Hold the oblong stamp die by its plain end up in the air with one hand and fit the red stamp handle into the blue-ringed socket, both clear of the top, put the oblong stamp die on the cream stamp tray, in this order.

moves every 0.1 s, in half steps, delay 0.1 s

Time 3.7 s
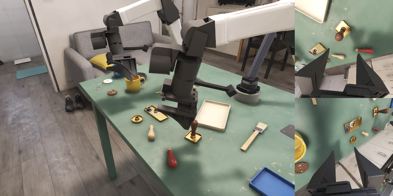C531 R481580434523575438545436438054 L522585373474595519467510406075

R502496484467498490500 L451530591503540515500
R501498483467500490497 L451530591503540515500
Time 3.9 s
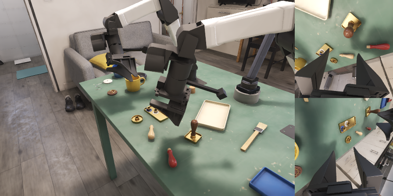C531 R482579432525567430543428446051 L517588382472593523454509411075

R499498482467500490500 L449530592503540515500
R501498483467500490497 L451530591503538515500
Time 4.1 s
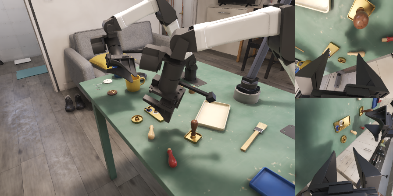C531 R482579430528556422540419457045 L511592393470591529440506420075

R499498484469498491500 L453532590503538515500
R501498486472498491500 L456530587505538514500
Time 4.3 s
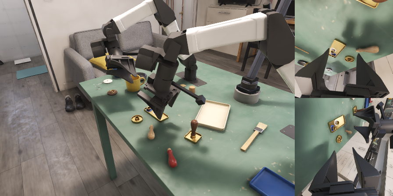C531 R482579429530548418538415464045 L507594399469589533432504427075

R500498487476500492500 L464526573504532511500
R499498492484500495500 L474520553501522508500
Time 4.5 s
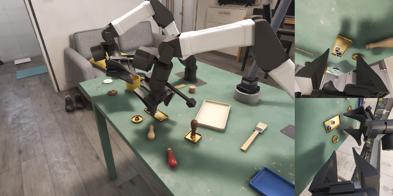C531 R482578427531540414536411471045 L502596407469587538424501435075

R500500497491500498500 L486512532499514504500
hold
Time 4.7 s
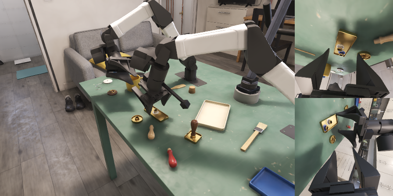C531 R482578427532537413535410474045 L500597410469587539421499439075

hold
L503506502501500498500
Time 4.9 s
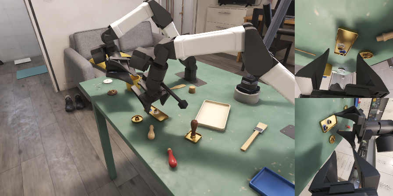C531 R482578427532537413535410474045 L500597410469587539420499439075

hold
hold
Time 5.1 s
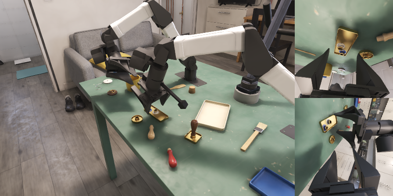C531 R482578427532537413535410474045 L500598410469586540421500439075

L500502503
L497502510502502501500
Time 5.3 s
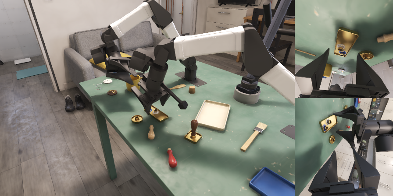C531 R482578427532537413535410474045 L500598411469586540420500439075

L493502520502504507500
L487506530506508512500
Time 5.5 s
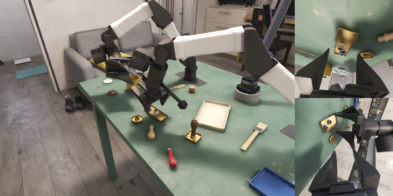C531 R482578427532537413535410474045 L499598413467585541420497441075

L485512536506510515500
L488514531505508514500
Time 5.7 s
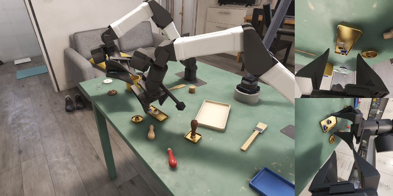C531 R482578427532537413535410474045 L498600416465583544418495443075

L493516522503506510500
L496516512
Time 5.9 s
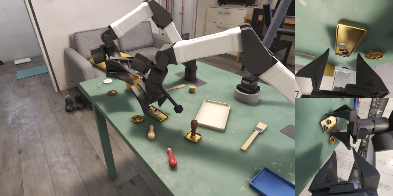C531 R482578427532537413535410474045 L497603418464582544417494444075

L495514506
L496516505
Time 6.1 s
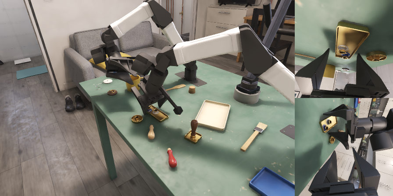C531 R482578427532537413535410474045 L497603418464582544417493444075

L496520505502502504460
L496520505503502502460
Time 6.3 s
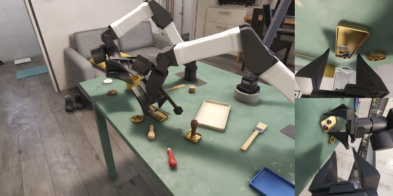C531 R482578427532537413535410474045 L497603418462581545417492444061

L499522504501500498460
L505522506500502497460
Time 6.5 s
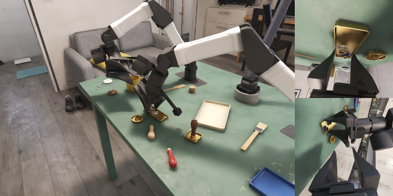C531 R482578427532537413535410474045 L496603418461580545418492444045

L505520504500502497490
L505522504500502497490
L505522504500502497490
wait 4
L507510500
R500502500 L511500499
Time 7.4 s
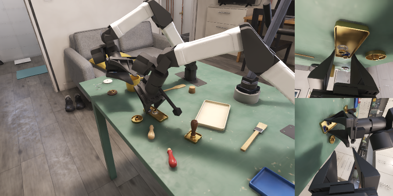C531 R482578427532537413535410474045 L496603418461580545418492444045

R501502498498500499500 L525486497497508498500
R504502498498498499500 L539472492496516499500
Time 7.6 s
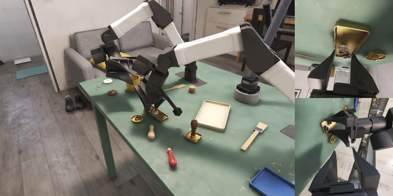C531 R482578427532537413535410475045 L498603417463581545417492446045

R516502492498494499500 L551464486495524506500
R531500483498490499500 L559458489496532512500
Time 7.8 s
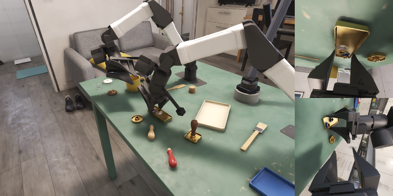C531 R484578426534537413536410476045 L505601415468583546411490455044

R549502472498484499500 L560456491493538515500
R564498466500478500500 L562460492495540516500
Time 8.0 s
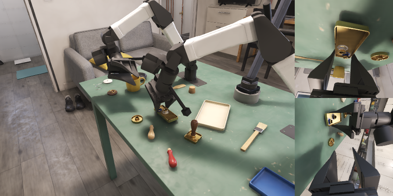C531 R488579424538536415536410477045 L510599414470583547408487464044

R571496464500476500500 L563466490495540516500
R574494463500474500500 L566474490495538514500
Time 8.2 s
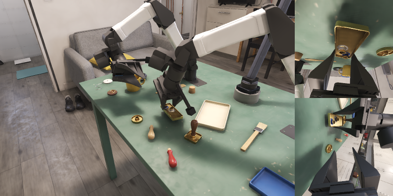C531 R496578419547536419538409481045 L519596413474583549404482480044

R576496463500474500500 L564474489492538514500
R575498462500474500500 L564474489492540514500
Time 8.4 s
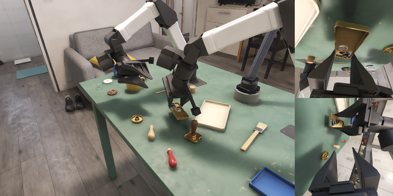C531 R502578416552536423539409484045 L524596412477584549403479490044

R574500463500474500500 L564474489493540515500
R574500463500474503500 L564474489495540514500
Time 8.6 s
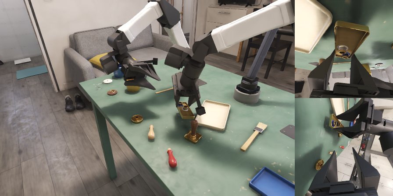C531 R509578413559536428540409488045 L531594410481585549403475505044

R574498463500474503500 L565474487493538512500
R574498463499474502500 L565476487492538514500
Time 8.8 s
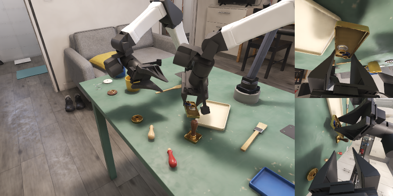C531 R517578409565536433542409491045 L537592409485586549405473518044

R575498462500472500500 L567478488492540514500
R573498460500472500500 L565478487492540514500
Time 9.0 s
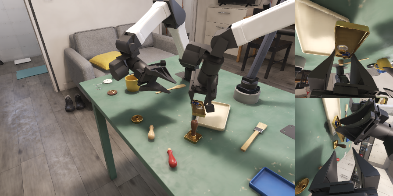C531 R524578405571536440542409496045 L545591408488587548410471531044

R573498460500474500500 L564478486492538514500
R572502462502476501500 L564478486493538512500
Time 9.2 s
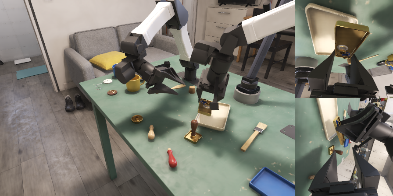C531 R532578401576536446543410500045 L552589406491588546416469544044

R564502466503478500500 L561480486493538512500
R555502471501480498500 L558482487493536512500
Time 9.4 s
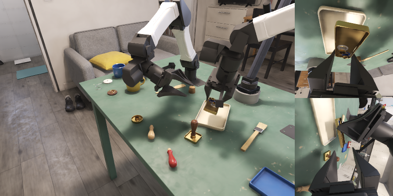C531 R540578397581536454543410504045 L560588404496590544425468558044

R539502479500486500500 L546484490496528512500
R525502487500490500500 L528486494498518509500
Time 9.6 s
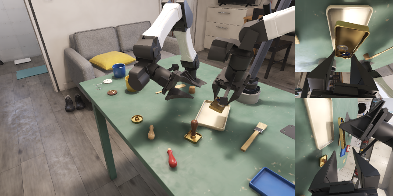C531 R543578396583536457542410505045 L564587404497590543430467564044

R515500491 L510490497
hold
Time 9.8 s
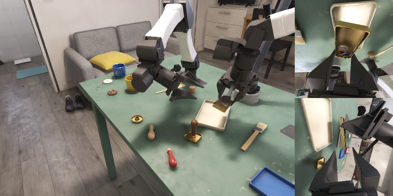C531 R544578395584536459542410506045 L565587403498590543432467566044

hold
hold
R506506495502500497500
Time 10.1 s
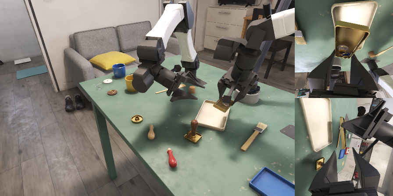C531 R544578395584536459542410506045 L565587403498590543432467566044

R513512490503500492500
R523520483503498487500
